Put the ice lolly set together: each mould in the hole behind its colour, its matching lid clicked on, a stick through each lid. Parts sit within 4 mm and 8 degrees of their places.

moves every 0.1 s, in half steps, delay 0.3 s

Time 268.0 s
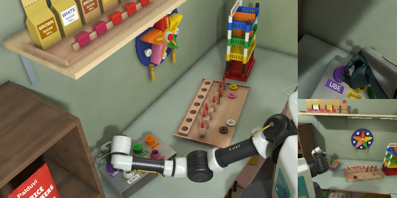C540 R424789486496600501437497578002t515535623i516558625m507545563r490542556l478542551e518760450

hold
R501502497
Rt501507498i501495498
R501500497t500499500i500499500
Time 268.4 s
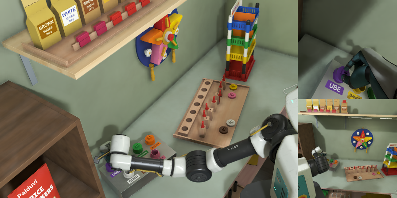C540 R424788486497600501438497578003t515534624i516557625m507545563r490542556l478542551e517760450

R501498497t500498500i500502500
R501496497t500496500i499504500
R501482497t500496500
R503460497
R503454497i500503500m500500502r500499502l500499501
R504472499i500503500m500497504r500498506l501498505
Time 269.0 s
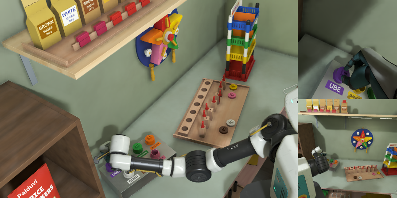C540 R423788486497600501437497578007t514531624i516560625m507545563r490542556l478542551e517759450

Rm500500505r500500505l500499504
Rm500498505r500499503l501498504
Ri500501500m499500507r500500502l500499504
Rr500500502l501499504 B500501497
